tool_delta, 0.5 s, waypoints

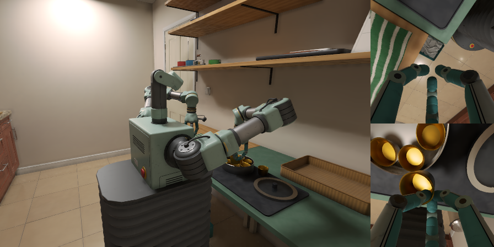R 283 420 954, 0 100 0, 22 0 -98, 1, tips 0 -10 147, 6 4 146, -7 4 146. L 40 366 1178, 0 100 0, 2 0 -100, 12, tips 0 14 147, 12 -7 147, -12 -7 147. Base. Camera 546, 0 24 97, 100 -1 0

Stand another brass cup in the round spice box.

R551357512500500465499t501510495i493492495m503495498 L500500500500500500499t500499500i500500500m500500500 B500500500
